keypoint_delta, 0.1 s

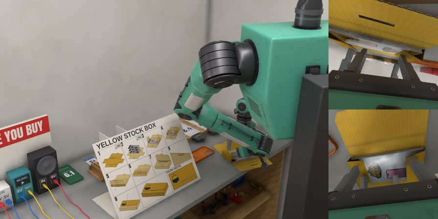R 353 885 1602, -7 100 -4, 93 8 36, 110. L 351 893 1558, -26 58 77, -93 8 -37, 70. Base. Camera 926, 0 40 92, 100 1 0

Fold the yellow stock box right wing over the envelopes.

R502501502496499498504500501 L500502500501501500501499500 B500500500
